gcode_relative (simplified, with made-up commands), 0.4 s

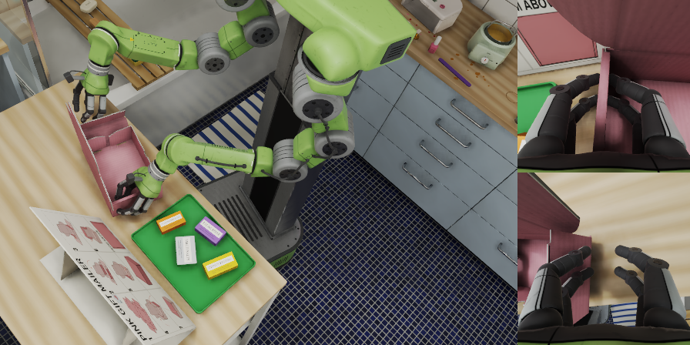R 501 -265 940, 42 17 -89, 6 -99 -16, 34, tips 19 -25 147, 18 24 147, -18 24 147, -18 -24 146. L 517 41 868, 71 4 -70, 4 -100 -1, 5, tips 18 11 144, 18 -10 145, -18 -11 145, -18 11 142. Base. Camera 674 696 2157, -38 -38 -84, -85 50 15

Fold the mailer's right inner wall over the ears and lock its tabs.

T1 G91 G1 X1.1 Y53.7 Z1.4 A-0.5 B-2.9 C0.0 S33.8
T2 G91 G1 X0.0 Y0.0 Z0.0 A0.0 B0.0 C0.0 S0.0
